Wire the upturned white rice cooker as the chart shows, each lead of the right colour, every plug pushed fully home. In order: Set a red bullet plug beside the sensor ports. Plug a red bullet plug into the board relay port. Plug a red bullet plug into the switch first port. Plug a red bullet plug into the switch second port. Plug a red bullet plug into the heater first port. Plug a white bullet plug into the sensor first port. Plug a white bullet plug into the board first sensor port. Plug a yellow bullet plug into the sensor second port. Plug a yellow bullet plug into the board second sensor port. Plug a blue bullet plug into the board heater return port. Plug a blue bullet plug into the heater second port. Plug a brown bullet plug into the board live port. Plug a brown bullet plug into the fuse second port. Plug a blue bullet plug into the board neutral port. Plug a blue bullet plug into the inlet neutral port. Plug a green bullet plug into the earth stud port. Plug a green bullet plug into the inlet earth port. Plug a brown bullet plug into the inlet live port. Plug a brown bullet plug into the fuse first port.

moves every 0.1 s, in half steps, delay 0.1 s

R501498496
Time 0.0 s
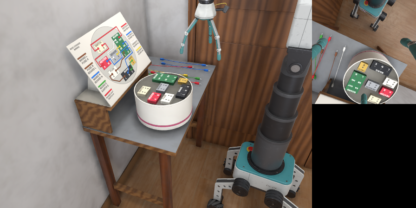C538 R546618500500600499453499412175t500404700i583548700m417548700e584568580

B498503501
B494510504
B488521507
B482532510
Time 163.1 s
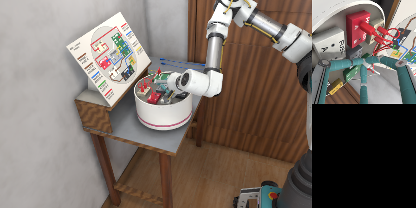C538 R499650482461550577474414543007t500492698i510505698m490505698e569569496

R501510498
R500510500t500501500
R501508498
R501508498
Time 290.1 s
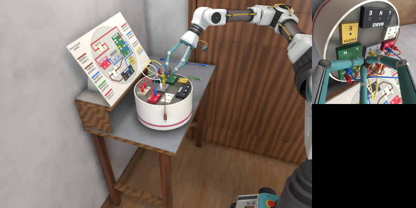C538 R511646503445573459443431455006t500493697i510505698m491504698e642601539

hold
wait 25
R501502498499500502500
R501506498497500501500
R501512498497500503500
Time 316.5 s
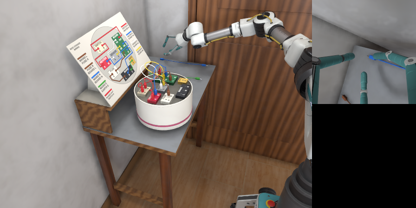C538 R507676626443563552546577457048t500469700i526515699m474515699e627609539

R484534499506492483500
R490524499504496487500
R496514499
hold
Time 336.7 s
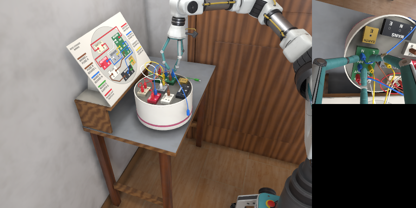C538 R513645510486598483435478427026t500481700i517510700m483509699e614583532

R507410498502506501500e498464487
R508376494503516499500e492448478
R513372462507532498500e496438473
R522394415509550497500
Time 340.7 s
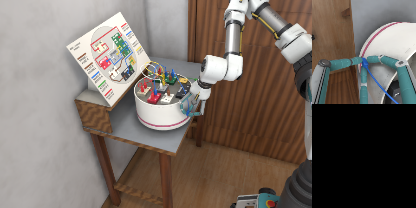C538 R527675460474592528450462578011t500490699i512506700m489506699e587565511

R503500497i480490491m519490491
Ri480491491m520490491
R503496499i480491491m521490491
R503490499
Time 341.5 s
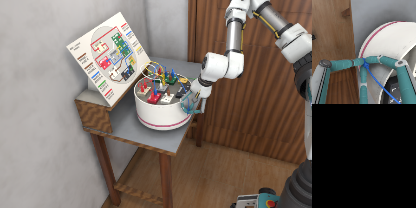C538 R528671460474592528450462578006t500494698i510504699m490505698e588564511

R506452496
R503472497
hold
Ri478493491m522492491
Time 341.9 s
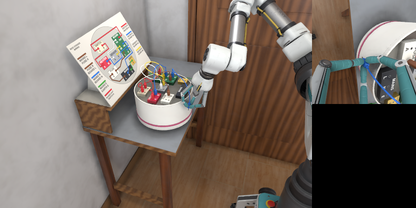C538 R529664460474592528450462578006t500494697i510505699m490505698e592561511

hold
hold
R501470496t500509497i479494492m519493492e515486499
R501438496e532470498
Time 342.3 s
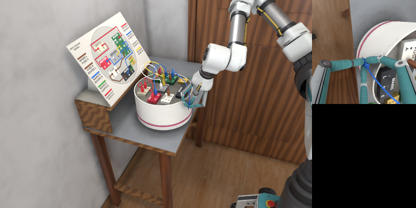C538 R529664460474592528450462578006t500494697i509505699m490505699e592560511

R495396503503494499500t500507497i480495492m519494492
R487372515504490495500t500507498m519494493
R476378547506482489500t500506498i481494493m519495493
R469402578507478485500
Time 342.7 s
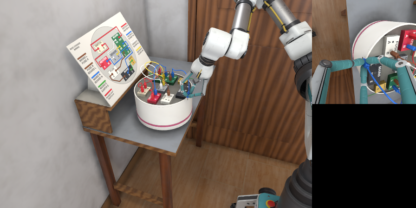C538 R527648461474592528447462576006t500495697i509506699m490505699e599555510

R478454592507480485500e542520537
R492500582506484489500t500505498i481494492
R502532551
R505540523m519496493
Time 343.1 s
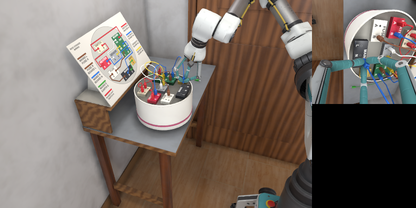C538 R524640474478593528437464569006t500495697i509506699m490505699e606556515

R503530503
hold
Rt499504499
hold
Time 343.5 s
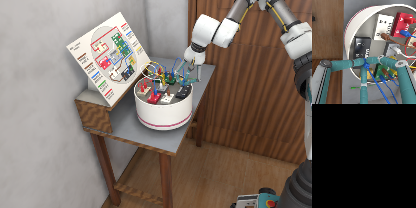C538 R525646477478593528435464567006t500495697i509506699m490506699e606559517

Rt499504499m520496493
Rt499504499
R500500500t499504499m520497493
R499502504499500497500t499504499
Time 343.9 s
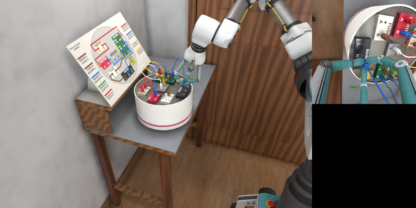C538 R525646477478593528435464567006t500494698i509506699m490506699e606559517

R496506507497500495500t499504499
R496508505t499503499i482495493m519497493
R497510501t499502499m518497493
R501510498t499501499i483496493m517498494
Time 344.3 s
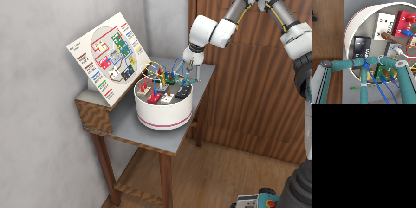C538 R524647478480594527435466568006t500494698i509506699m490506699e605560518

R501510498t499501499
R501510498t499503499i481494492m520496493
R501508498t499504499i480494492m521495492
R501508498t499504499m520496492
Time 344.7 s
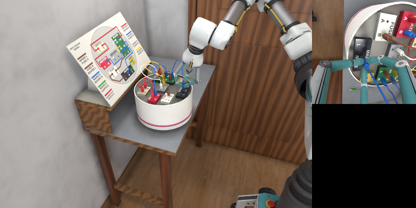C538 R524649478480594527435466568007t500494698i509506699m490506699e605561518

Rt499503499
R501508498t499503499m520497493
Rt499502499
R503506499t499502499
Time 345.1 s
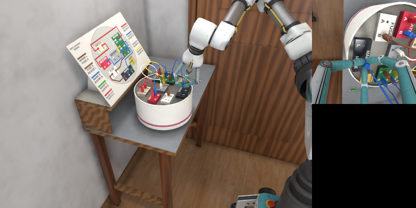C538 R524649478480594527435466568006t500495697i509507699m490507698e604561518

Rt499502500i480494492m519495493
Rt499502500
Rt499502500
R503500499t499502499
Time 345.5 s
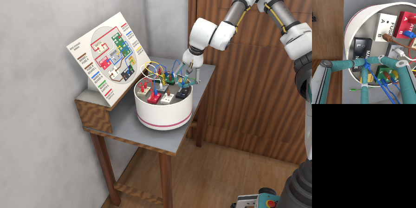C538 R524649478479594527435466568006t500495698i510507699m491507698e604561518

R503494499t499502499
R501488498t499502499
R501484498t499502499
Rt499502499
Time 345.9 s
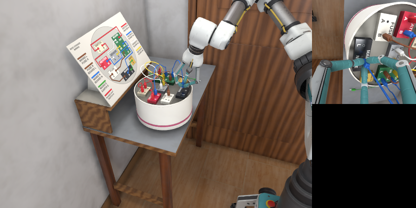C538 R524649478480594527434466568007t500494698i510506699m490507698e605561518

Rt499502499
Rt499502500
Rt499503500
Rt499503499
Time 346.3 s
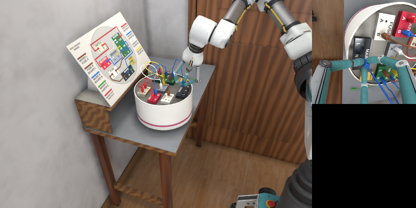C538 R524648478480594527434466568007t500494698i510506699m490507698e605561518

Rt499503499
Rt499502499
R503498497497500503500t499502499
R506500496494500506500t499502499
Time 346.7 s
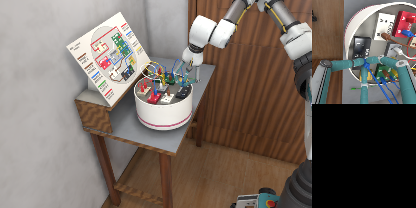C538 R524648478480594527434466568007t500494698i510506699m490507698e605561518

R506502496t499503499
R505504497t499503499
R501506498t499503499e503504503
R501508498t499502499
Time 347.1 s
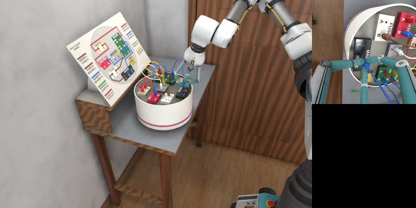C538 R524648478477594525435467569007t500494698i510506699m490507698e607562520

R501508498t499502499
R501508496t499502499
R501508496t499503499
R501506498t499503500
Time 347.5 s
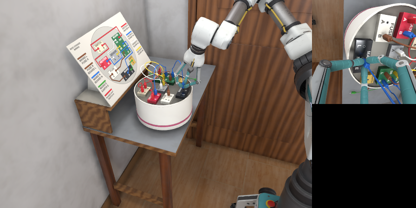C538 R524650478477594525435467569007t500494697i510506699m490507698e607562520

R501506498t499502500
Rt499502499
Rt499502499
Rt499502499
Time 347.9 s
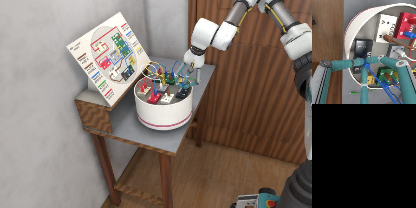C538 R524651478477594525435466569007t500494698i510506699m490507698e606563520

Rt499502499
Rt499502499
Rt499509497i471491487m531489486
R501500496t499516494i463486481m539484480
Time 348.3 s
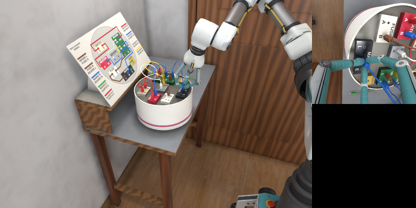C538 R524651478477594525435467569007t500494697i510506699m490507698e606563520

R501502496t499516494i462485481m540484479
R501506496t499514494i463486481m535487483
R501510496t499511496i465488484m533489485
R501512498t499510497i467489485m531489486
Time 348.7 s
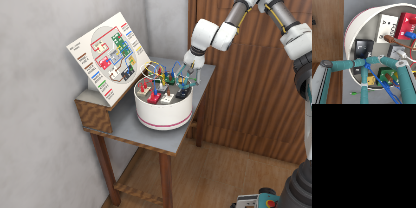C538 R524651478477594525435466569004t500497697i509506698m491507698e606563520

R501516498t499509497i467489485m531489486
R500518500t499508497i468490485m530490486
R500518500t499507498i469491487m529491488
Rt499506498i470491487
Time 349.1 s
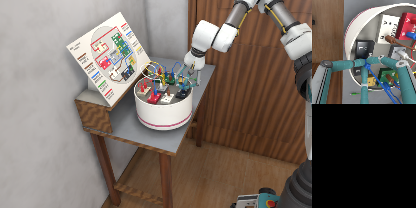C538 R524652478477594525436466569005t500497697i509507698m491507698e606563520

Rt499505498m528492488
Rt499505498i471491487
Rt499504499i471492488m528492489
Rt499506498i468490485m530491487
Rt499506498i473490488m525491489
R501504498t500502499i489497496m510497497
R503500499t500499500i501500500m500501500
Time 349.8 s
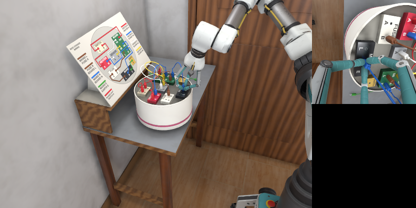C538 R524653478477594525436466568005t500496697i509507698m490507698e606564520

Ri501501500m499501500
R503498499t500498500i501501500m499501500
R501488498t500497500i501501500m499501500
R503476497t500493500i504503500m496502500
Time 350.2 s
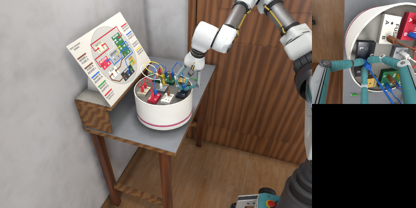C538 R525653478477594525435467569010t500494697i512508699m488508698e606564520

R503466497t500490502i505503501m495502501
R503460497t500491502i504501501e512486496
R503468499t500494502i501499501m499500501
Ri500499500
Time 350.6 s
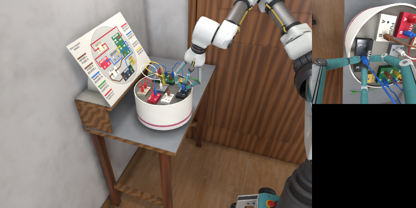C538 R525648478477594525435467569024t500483699i517510700m484510699e607563520

R501492496
Rt500499500
hold
hold
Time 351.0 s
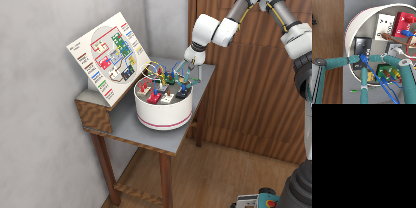C538 R525647478477594525435467569025t500481699i516510700m484510699e608561520

R507472492i499499500
R514446490497500501500t500505499i494496498m506496498e520502509
R532424500488504511500t500502500i498499500m501499500e563526538
R547424522474508521500t500503499i496498499m503498499e608564568
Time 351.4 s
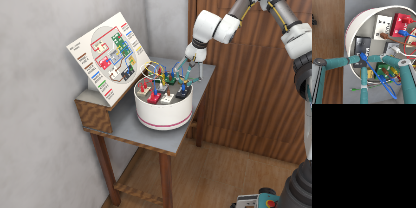C538 R526642477477594524436467569018t500484699i513507699m487508698e609560519

R547434560465512528500t500508498i490494497m510494497e637610588
R531448589460514531500t500501500i498499500m501499500e641628581
R499468597466512526500t500505499i493496498m507496498e607618559
R469484587472510520500t500496502i507504503m494503503e567580533
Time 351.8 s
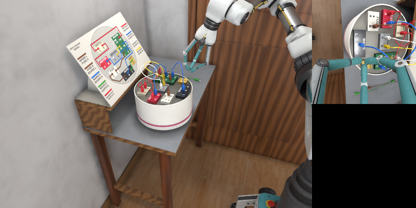C538 R531632483465593510444471577005t500489698i507504697m493504697e628574531

R441500550i506503502
R422512514492502506500
R415520484
R418528473
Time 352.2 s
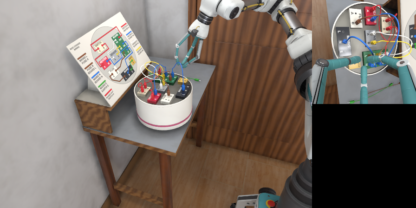C538 R521632493457590499449477583017t500485700i513507700m487507700e633582535

R429530472
R441532476
R454530480
R468522487e473496493
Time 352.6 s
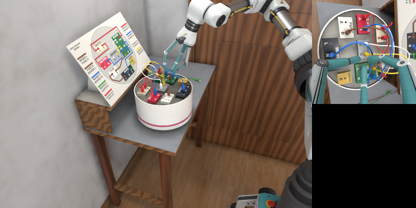C538 R510637490457590499449477583017t500485700i513507700m487507700e622580532

R489498494
R508468501
R524434504
R530414506
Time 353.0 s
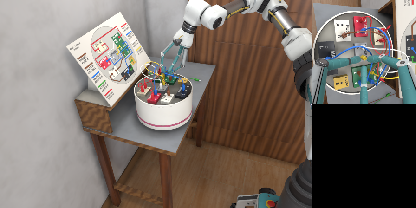C538 R507637489457590499449476583017t500485700i513507700m487507700e619578531

R527414507
R521430507
R513456506
hold
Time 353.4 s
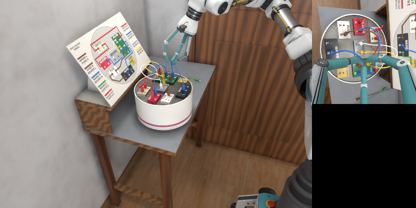C538 R511624491456590499449476583017t500485700i513507700m487507700e622576531

hold
Rt500499500
hold
hold
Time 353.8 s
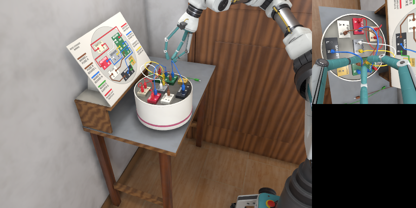C538 R512623491457590499449476583018t500484700i513507700m487507700e623575531

R502482524497508501500e514502503
R506470559492518504500e527508507
R509470604485532508500t500501500e547530518
R513480635477544511500e561548525
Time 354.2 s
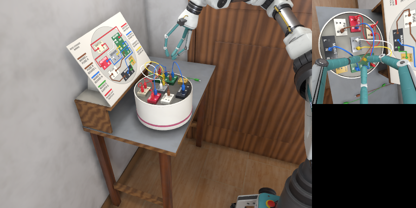C538 R512620496456590500454478586018t500484700i513507700m487507700e625575531

R511500656470556515500e569562527
R508518663465564518500
R507534661458572518500
R508548659453576520500
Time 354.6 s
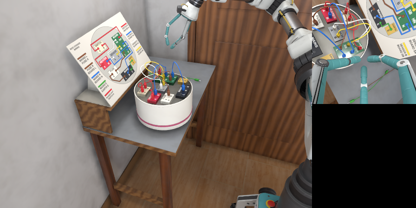C538 R512620522448586499485492599017t500485700i513507700m487507700e635584535

R498568651449578521500
R484586642444578521500
R469600629440578522500e519546506
R460608618438576521500e504534506
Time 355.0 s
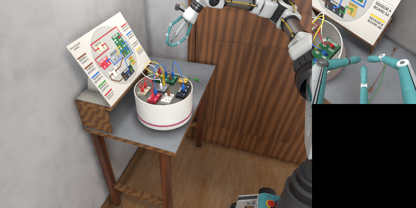C538 R510631547438579499528523593017t500485700i513507700m487507700e643595538

R456610612438574521500
R454612607436570521500t500498500i502501500m498501500
R454614607436566521500t500492500i507504500m493504500
R455614607438560521500t500487500i511507500m489507500
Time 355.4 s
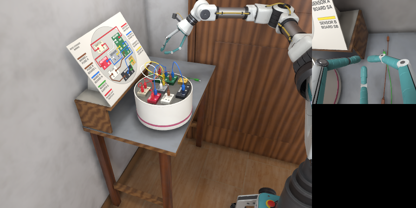C538 R502649566429571498556557560020t500484700i514508700m486508700e642600539

R459618604443554519500t500488500i511506500m489506500
R457622595447548518500m493504500e406530498
R459618571455538514500e405540493
R464606545466530512500
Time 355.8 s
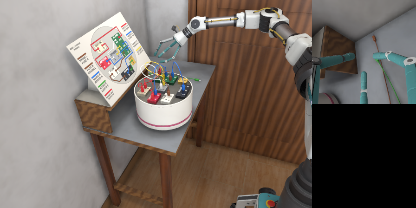C538 R494669584422563498561577518047t500470700i526515700m474515700e632604539

R473586518479518506500
R480564504
R488538498
hold
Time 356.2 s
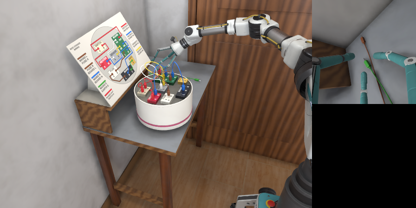C538 R489682588420560499560580503048t500470700i527515700m474515700e621611538

hold
hold
hold
R513468494
R527440490504498499500
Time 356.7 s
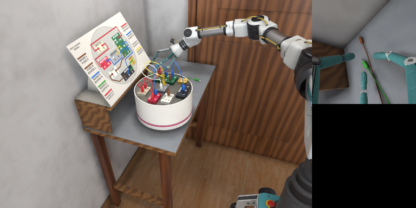C538 R488685589420560499560580502048t500470700i527515700m474515700e619612538

R551420479519482487500
R572424467536462474500
R580440457551442462500e537458502
R579458455556430458500
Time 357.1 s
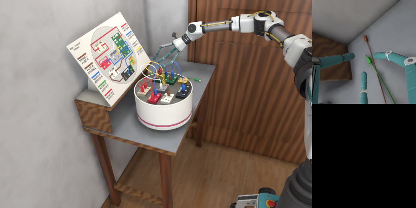C538 R495675586423564498563576514048t500470700i527515700m474515700e628607539

R572470457555422457500
R563478462551416456500
R558480465544412456500
R552480465537408458500
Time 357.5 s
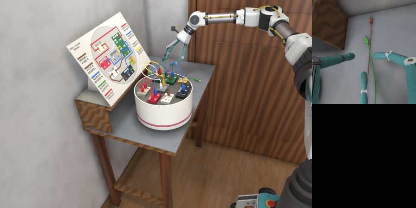C538 R509671579443582493562549561048t500470700i527515700m474515700e631602539

R549482466530406460500e425470485
R548484463526404460500e422468482
R548482463519402462500
R549480462513400462500
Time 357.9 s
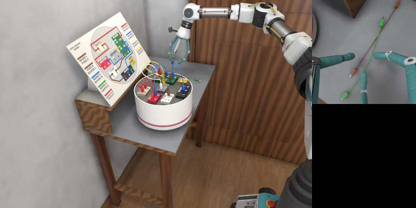C538 R519670573469594487528522593048t500470700i527515700m474515700e622597537

R552482465506400464500
R553488467499400464500
R556494466493400466500e418498474
R556502464484400465500
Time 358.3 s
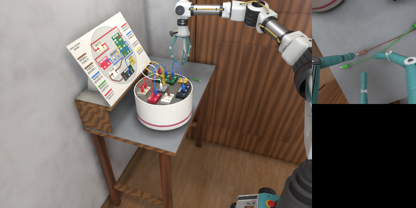C538 R530668568498598483476516596048t500470700i527515700m474515700e611594534

R556518464477400467500
R555534468473404468500
R547556474470414471500
R535570478470428475500
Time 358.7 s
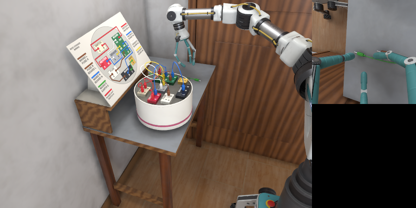C538 R541670563527594480433534566048t500470700i527515700m474515700e600596531

R527570482479454482500e448550478
R522562486e474538489
R518538491497492497500e493518496
Re492512497
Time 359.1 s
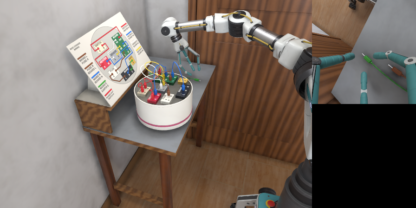C538 R547681560545587479421549537048t500470700i527515700m474515700e593603528

hold
hold
hold
R505506497502506501500t500504500i497499500m503498500
